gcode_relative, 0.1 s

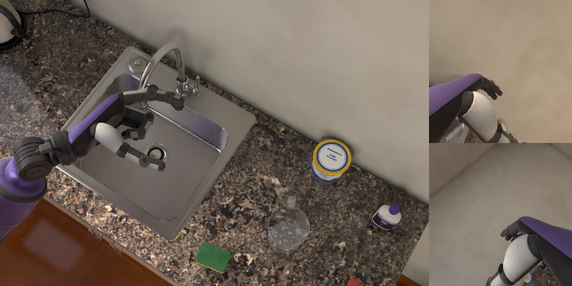R 668 -42 1530, -7 100 3, 97 6 25, 168, tips 26 -19 216, 37 182 218, 7 183 219, -22 184 213, -49 181 180. L 627 616 1335, 89 -43 -15, -44 -90 -2, 147, tips 27 5 218, 42 -168 219, 11 -168 219, -17 -70 115, -37 -69 104. Camera 659 24 2668, 6 37 -93, 98 -21 -2

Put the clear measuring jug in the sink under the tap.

T1 G91 G1 X-0.1 Y0.0 Z0.0
T2 G91 G1 X12.7 Y-14.8 Z-14.2 A0.3 B1.6 C2.5 S146.6
T2 M100 (middle) 0.0 -1.0 0.0
T2 M100 (ring) 1.0 0.0 0.5
